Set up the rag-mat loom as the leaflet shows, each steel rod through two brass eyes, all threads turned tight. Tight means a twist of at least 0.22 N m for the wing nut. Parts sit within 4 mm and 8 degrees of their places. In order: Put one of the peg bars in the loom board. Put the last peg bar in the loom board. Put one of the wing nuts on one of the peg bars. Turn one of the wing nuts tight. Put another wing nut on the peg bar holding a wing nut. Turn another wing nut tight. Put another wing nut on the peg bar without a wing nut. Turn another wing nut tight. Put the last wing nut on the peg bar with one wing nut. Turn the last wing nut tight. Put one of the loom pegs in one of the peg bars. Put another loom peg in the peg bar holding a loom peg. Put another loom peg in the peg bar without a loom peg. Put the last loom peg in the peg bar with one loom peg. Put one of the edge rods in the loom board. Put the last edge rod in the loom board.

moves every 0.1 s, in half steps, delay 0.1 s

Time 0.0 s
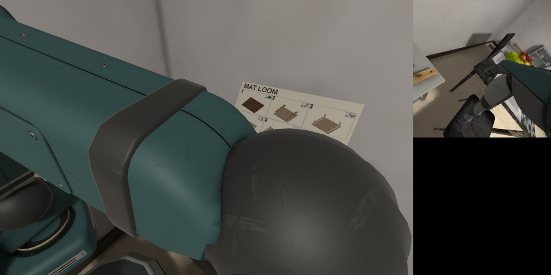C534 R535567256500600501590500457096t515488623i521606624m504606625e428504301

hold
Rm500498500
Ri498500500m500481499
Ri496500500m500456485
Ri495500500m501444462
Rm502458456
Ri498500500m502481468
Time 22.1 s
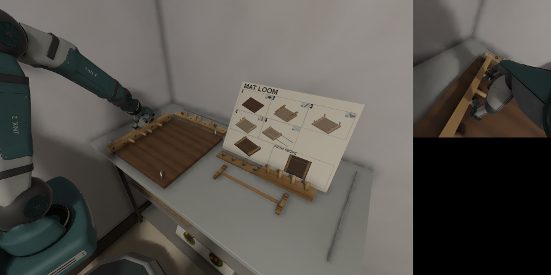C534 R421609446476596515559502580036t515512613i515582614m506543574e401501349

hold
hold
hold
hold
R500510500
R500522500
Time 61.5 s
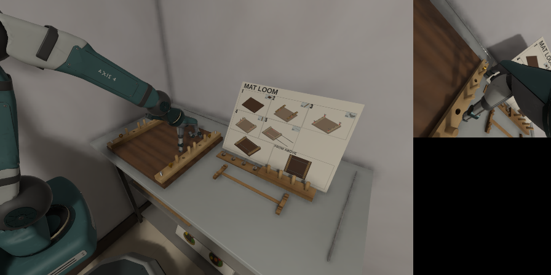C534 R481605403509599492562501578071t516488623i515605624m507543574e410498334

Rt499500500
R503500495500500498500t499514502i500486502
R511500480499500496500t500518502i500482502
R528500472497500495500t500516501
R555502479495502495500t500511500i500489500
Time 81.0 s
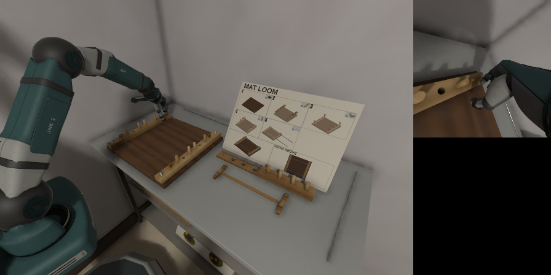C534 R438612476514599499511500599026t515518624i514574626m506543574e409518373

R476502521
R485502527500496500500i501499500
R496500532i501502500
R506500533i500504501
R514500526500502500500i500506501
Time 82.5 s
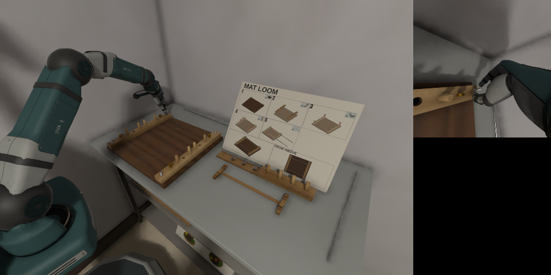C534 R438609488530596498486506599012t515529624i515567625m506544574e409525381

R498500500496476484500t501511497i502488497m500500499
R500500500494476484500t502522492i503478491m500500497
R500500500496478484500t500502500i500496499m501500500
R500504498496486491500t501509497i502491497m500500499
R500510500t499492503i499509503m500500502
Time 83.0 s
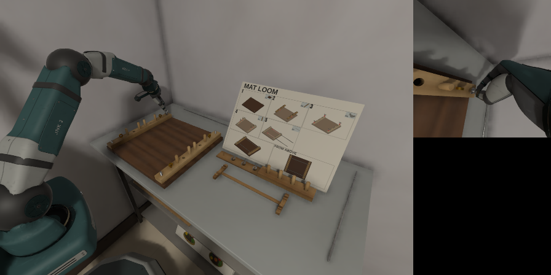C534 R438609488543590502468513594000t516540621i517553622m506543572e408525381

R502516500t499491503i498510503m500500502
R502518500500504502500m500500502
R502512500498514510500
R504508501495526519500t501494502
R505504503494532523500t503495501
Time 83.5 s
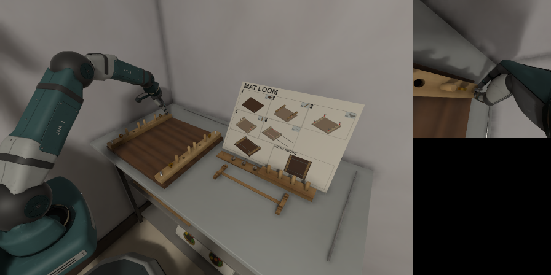C534 R439611488539592498472514595005t513533624i515562625m506544574e409527382

R507502504497534522500
R508500502499534522500t504499500
R510500500499536520500
R510500500499536520500t504501500
R510500500501536521500t503503499
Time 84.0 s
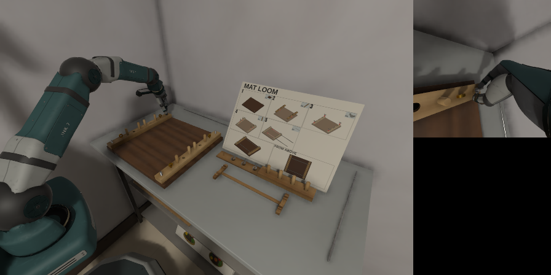C534 R440612489518598487499514599009t514528625i515562625m506544574e411531385

R509500498501536519500t502508498i501496499m500500499
R509500498503536519500t502512497i501492498m500500497
R509500498504536517500t502517496i502487496
R507500496506536518500t503516495i502487495m500500497
R505500495506536518500t503512496i501489496m500500497
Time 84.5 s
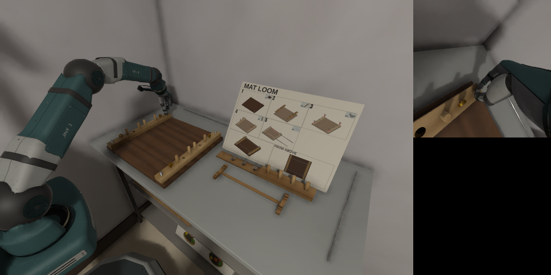C534 R440612489496599487528514595000t512537623i516560625m506544572e413533386

R506500493506536518500t504505498i500491497m500500497
R508502492508536516500t504501500i500493498m500500497
R508502492510536517500t505500501i500494499m500500497
R507502489510536517500t505499501i500495499m500500497
R507504489512534517500t505498501i500496499m500500497
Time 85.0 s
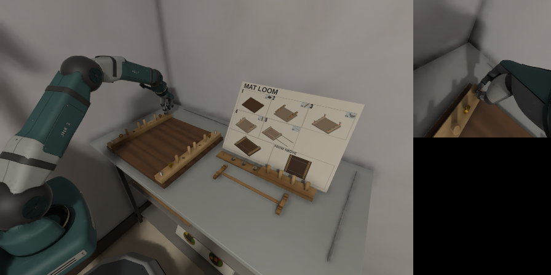C534 R440612489478598498555514583000t510539622i517561625m506544567e413530384

R505504489515534516500t505497502i499497499
R505504489514534518500t505496502i499498499m500500501
R505506487516534518500t506495502i499499499m500500502
R505506487518534517500t506494502m500500503
R503506486520532517500i499499500m500500503
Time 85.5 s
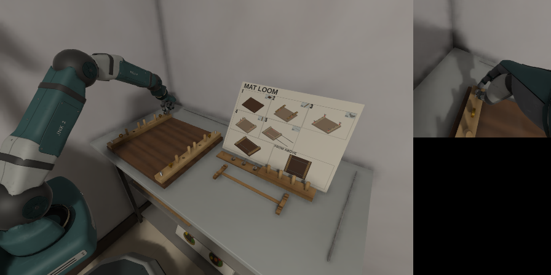C534 R440611488466592520575513565000t509540622i517562625m506544567e413526380

R503508486520530517500m500500503
R503508486523530516500t507493503i498499500m500500503
R503508486523526516500
R503508488514516510500t508494503i498497499m500500502
Rt509493503i498498499
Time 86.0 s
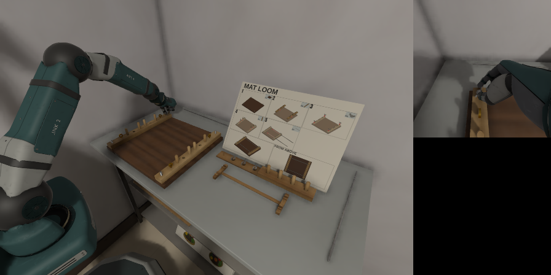C534 R440611488462581546587513548000t506540621i517564626m506544571e412521376

hold
Rm500500501
R504508493498500501500
R503508495488494497500
R503506497480484491500
R505506497478478488500
R502504499479476486500
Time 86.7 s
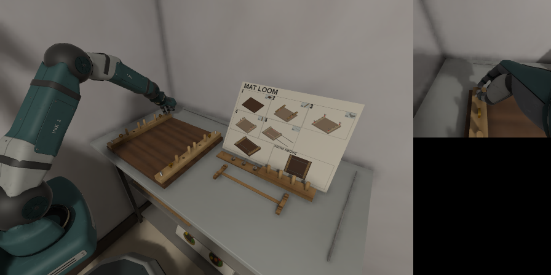C534 R440611488463584539584513552000t507539622i517563626m506544573e412522377

R502504499479476486500
R502504500481474487500
R500502500483474487500
R500502500485472486500
R500502500485470486500
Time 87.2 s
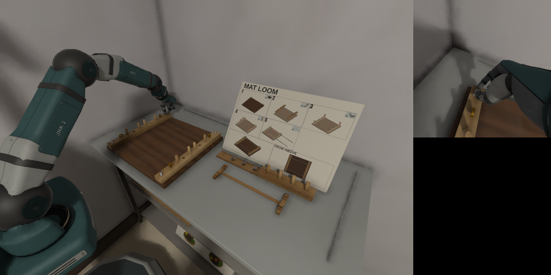C534 R441612488468593516573514567001t512537623i516562625m506544573e413526380

R498500501487472486500
R500490500492484492500
R500480498497494497500
R500474498t501501500i500498500
R500478498t500498500i500499500m500500502
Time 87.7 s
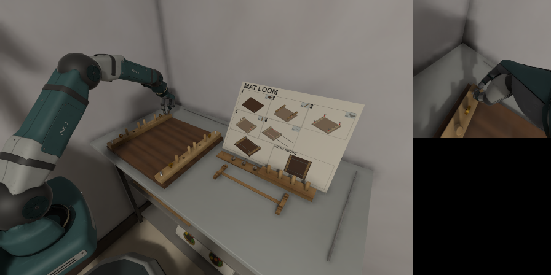C534 R441610488474597503561514578005t515533624i516563625m506544573e413528382

R500488500
Rt500498500
R500498500
hold
R500500500
hold
R498498500
hold
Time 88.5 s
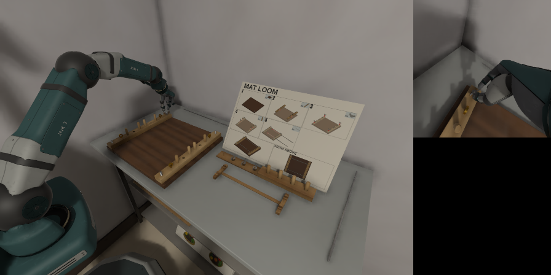C534 R441607488474597503561514578007t515531624i516562625m507544574e413527381

hold
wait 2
R500498500
R500490500e500492500
R500482500e500482500
R500472500e500472502
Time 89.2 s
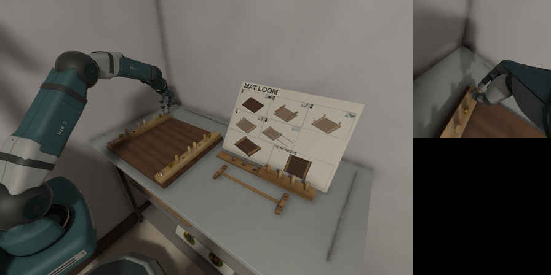C534 R440606488474597503561514578007t515531624i516562625m507544574e413526381

R500466500e500466502
R500458500e500460500
R500452500e500456500
R500444500e500452498
R500446500e500452498
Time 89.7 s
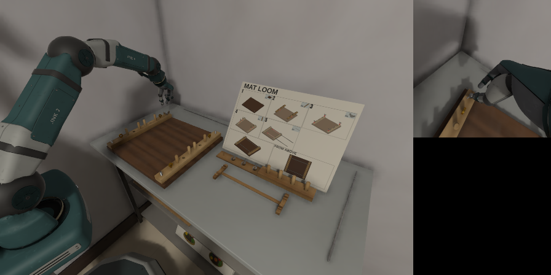C534 R440596488474597503561514578007t515531624i516562625m507544574e413517381

R500454500e500456500
R502460500e500458500
R502458500e500458500
R500456500e500456500
R500454500e500454500
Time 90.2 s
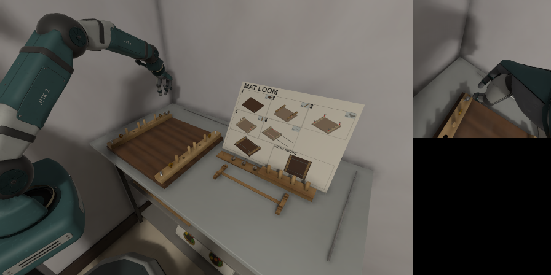C534 R441583488474597503561514578007t515531624i516562625m507544574e413503381

R500454500e500454500
R500456500e500454500
R500456498e500454500
R500454500e500454500
R500452500e500454500
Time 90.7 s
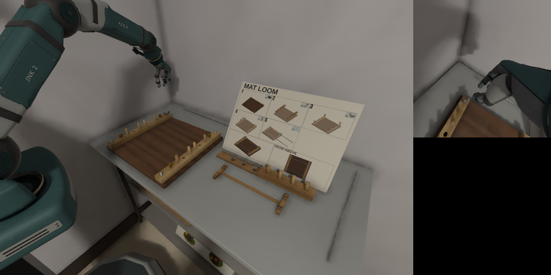C534 R441572488474597503561514578007t515531624i516562625m507544574e413493381

R500454500e500454500
R500454500e500454500
R500454500e500454500
R500452500e500454500
R500454498e500454500
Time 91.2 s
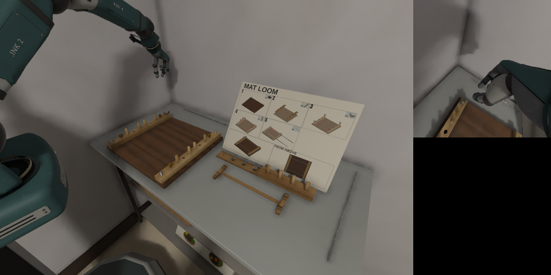C534 R441560488474597503561514578007t515531624i516562625m507544574e413482381

R500458498e500456500
R500458500e500458500
R500458500e500458500
R500458500e500458500
R500456500e500456500
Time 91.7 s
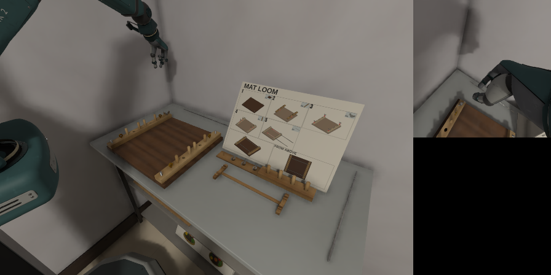C534 R441549488474597503561514578007t515531624i516562625m507544574e413470381

R500454500e500454500
R500454500e500454500
R500454500e500454500
R500454500e500454500
R500460500e500456500
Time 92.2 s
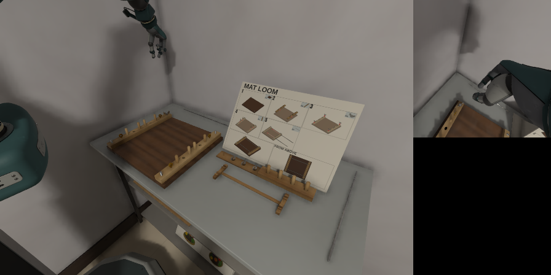C534 R441537488474597503561514578007t515531624i516562625m507544574e413458381

R500468498e501460502
R500476500e500468502
R500482500e500480500
hold
hold
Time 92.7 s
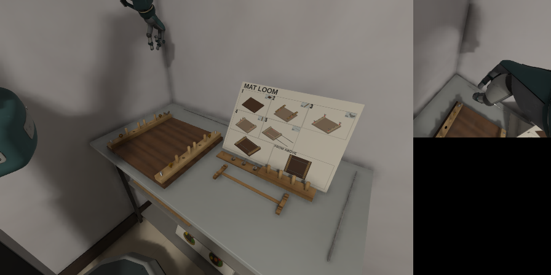C534 R441529488474597503561514578007t515531624i516562625m507544574e413449381

hold
hold
R512512484507498496500t500491500i499510500
R527528468515498489500t500486500i499515500
R542542447525498484500t500487500
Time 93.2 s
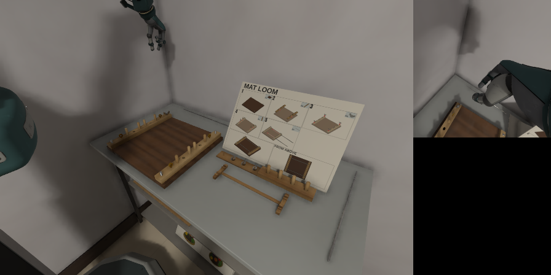C534 R442531486476597506561510579013t515527624i515566626m507544574e413448380

R552554433530498479500i500507500
R558562426531500475500
R559564428530500472500
R559564428528502472500
R559564428526504469500
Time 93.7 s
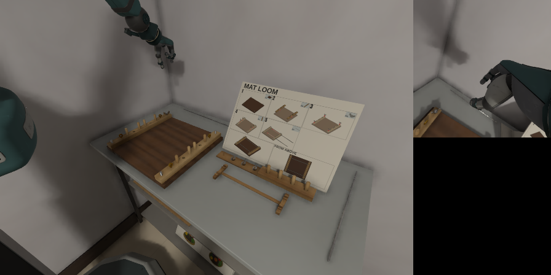C534 R456546470497595530559477578028t515517624i515577626m507544574e417442372

R559564428524504469500
R559566430525506467500
R559566428523508467500
R561566431520508468500
R560566433511510472500
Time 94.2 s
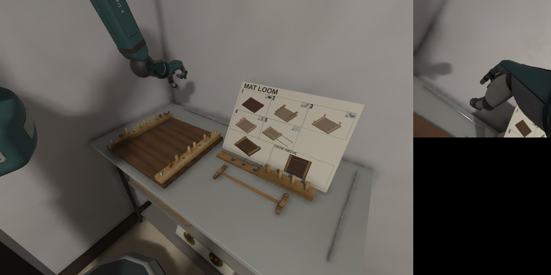C534 R474563451527582550550444565028t515517624i515577626m507544575e431454377

R562566433502510476500
R562564433494512482500
R562562433489512485500
R562562435484512490500
R564562436479512495500
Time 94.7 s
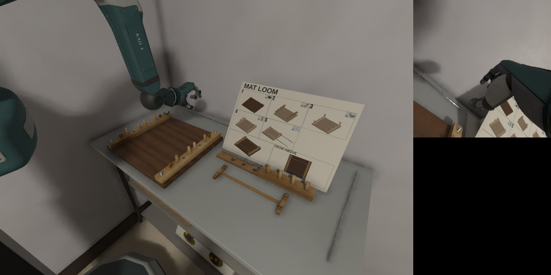C534 R488578436543579544547439564028t515517624i515577626m507544575e442467378

R564562436473510501500
R564560434467510508500
R566558436464510514500
R566558436463508516500
R566560436465506518500
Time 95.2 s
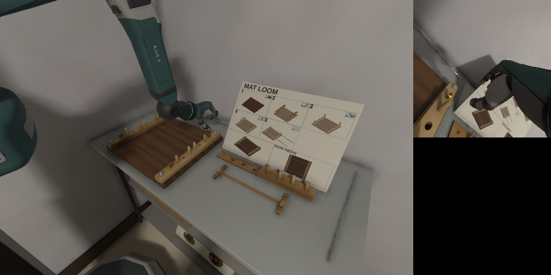C534 R506596417540590515556463574028t515517624i515577626m507544575e453474370

R566560434464506520500
R566558436466504520500
R563556437470504521500
R552544449477502519500
R536530464482502514500
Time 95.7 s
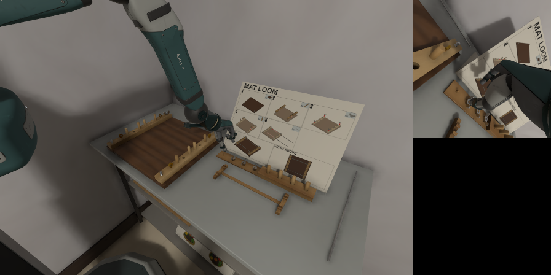C534 R520611402525596489563493578028t515517624i515577626m507544575e461480364

R517514480
hold
R500500498
R500500500500500500500
hold
R500502500
R500514500
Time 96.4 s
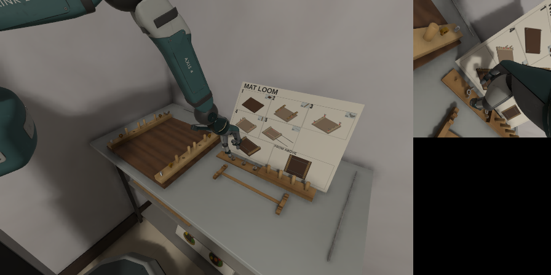C534 R523614398521596483563500578028t515517624i515577626m507544575e463483361

R500526498
R500532498
R500530500
hold
R500506502
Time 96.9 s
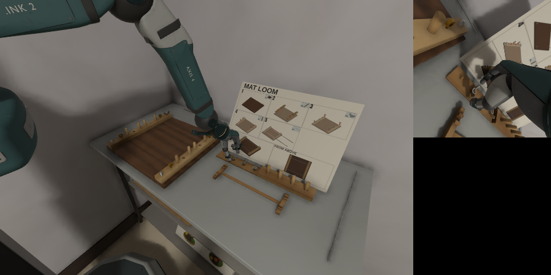C534 R523620398521596483563500578028t515517624i515577626m507544575e464489362

hold
Rt500506500i500494500
hold
Ri500494500
Rt500504500i500494500
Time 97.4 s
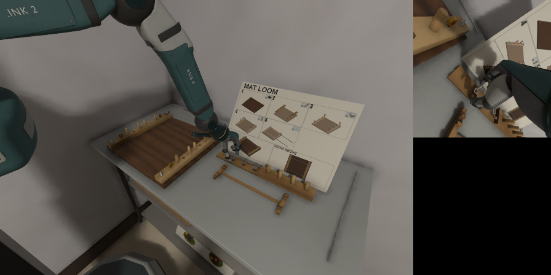C534 R523620398521596484563500578023t515521624i515572626m507544574e464489362

Rt500499500i500499500
Rt500503499i500495499m500500499
Rt501505499i501495499m500500497
Rt501507499i501494499
Rm500500497
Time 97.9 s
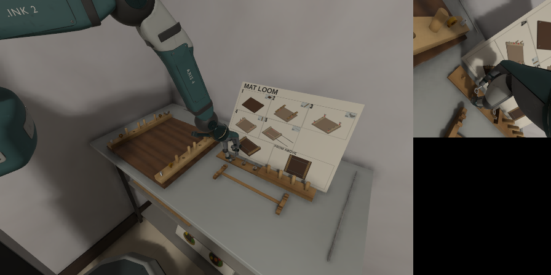C534 R523620398521596484563500578020t515522624i515570626m507544573e464489362

Rt500506499m500500497
Rm500500497
Rm500500497
hold
R500488500
R498466500m500500498
R481444503502498499500
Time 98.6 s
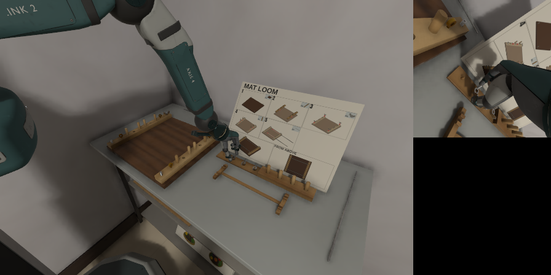C534 R523618398521596484563500578019t515523624i515570626m507544567e464487362

R452430509506494491500
R427428511511490482500
R410436513517488475500
R402452515521486472500
R393472516524484471500
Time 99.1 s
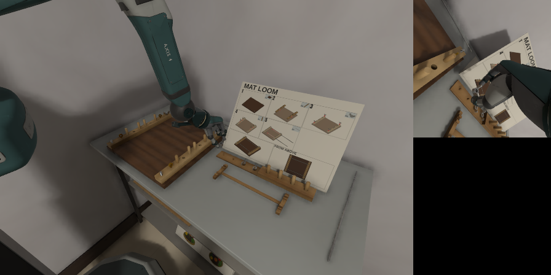C534 R508602401535594495556484581019t515523624i515570626m507544566e458472364

R388488517524482471500
R386498519523480473500
R386502519520480478500
R386504519516478485500
R388504519508478492500
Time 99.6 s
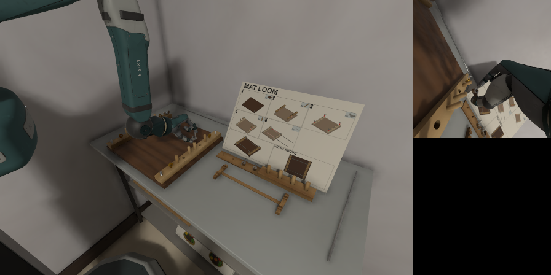C534 R480599406553582519536458583019t515523624i515570626m507544566e451477374

R387504521502476499500
R387502523500474502500
R389502524500474502500
R389500522500472502500
R389500522497472503500
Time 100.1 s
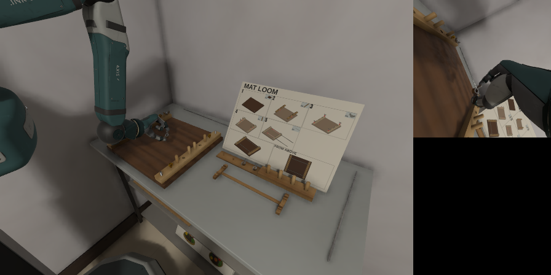C534 R452599411549581531517456588019t515523624i515570626m507544566e438481387

R389500522490470506500
R389500524484470508500
R389500524477470509500
R390498526475468508500
R388502526473468508500
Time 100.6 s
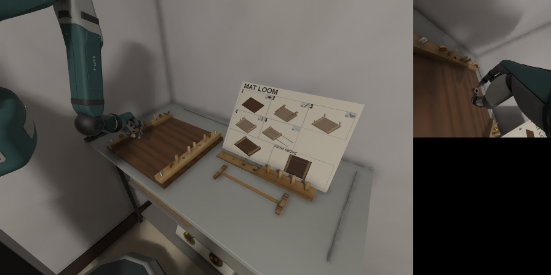C534 R423599417536588532495468595019t515523624i515570626m507544566e419476395

R388508526473470508500
R391516524472470505500
R393524525470470503500
R406526522472474503500
R428524517477482502500
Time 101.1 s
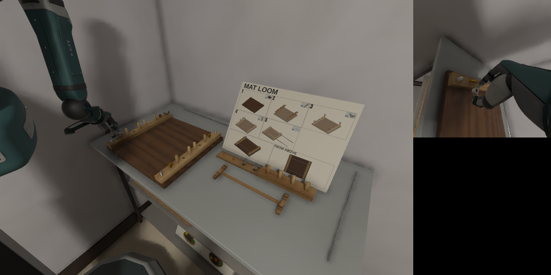C534 R396604422526595517470491595019t515523624i515570626m507544566e397467395

R454516511483490502500
R476506504
hold
hold
R498500500500500500500
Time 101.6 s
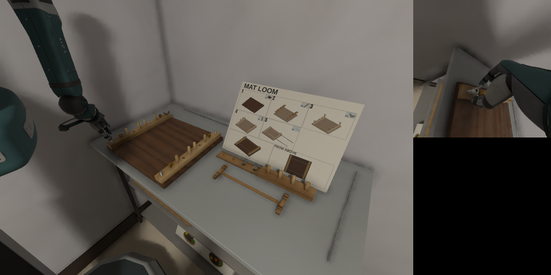C534 R388606424524597509464500593019t515523624i515570626m507544566e389466395

R500504500
R500508500
R500510500
R500508500
R500508500
R500508500
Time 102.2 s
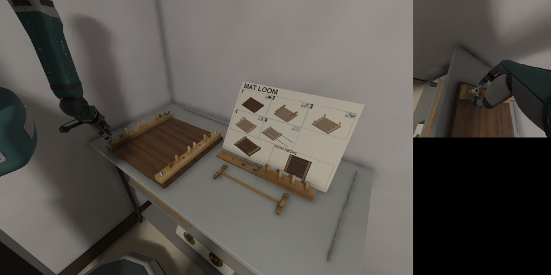C534 R388608424524597509464500593019t515523624i515570626m507544566e389468396

R500506500
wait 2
R500500500
Rt501505500
R502498500
R503492503
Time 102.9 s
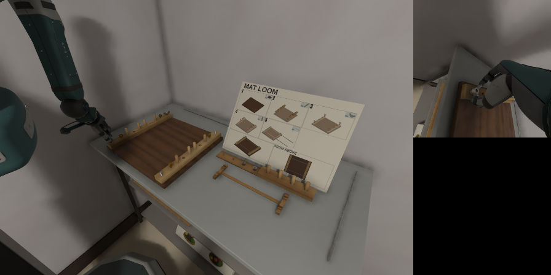C534 R388609424524597509464500593019t515522624i515570626m507544566e389469396

R503490503
hold
R500500500
R500506500
R500508500
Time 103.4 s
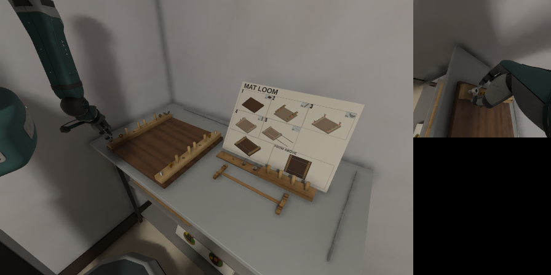C534 R389608424524597509464500593019t516522625i515569626m507544566e390468396

R500508500
R500506500
hold
hold
hold
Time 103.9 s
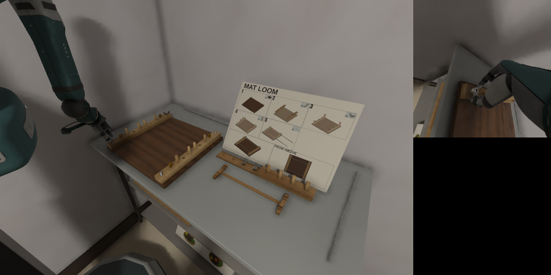C534 R388610424524597509464500593019t516522625i515569626m507544566e389470396

R500500500503496497500
R500502498504490493500
R499502498505486489500
R499502498505484489500
R499502498505484489500
R499502498504486491500
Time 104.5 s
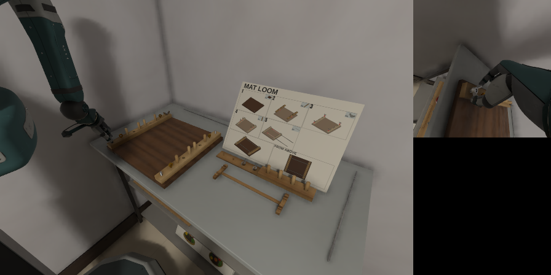C534 R388610424530594515456500590019t516522625i515569626m507544566e389471397

R499506498503492495500
R500510500t500504499i500496499
Rt500501500i500499500
R500502500500500500500t500499500i500501500
R500502500t500497500i500504500
